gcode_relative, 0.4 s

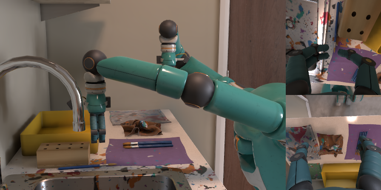R 387 -209 176, -1 0 -100, 0 100 0, 126, tips 0 -75 146, 12 74 147, -12 74 147. L 665 146 85, 1 0 -100, 10 -100 0, 20, tips 0 19 130, 12 -18 131, -12 -18 131. Base. Camera 637 1159 412, -11 -98 -18, -99 11 -1

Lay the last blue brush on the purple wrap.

T2 G91 G1 X-2.2 Y-3.2 Z-13.9 A-0.5 B1.3 C-0.1 S19.7
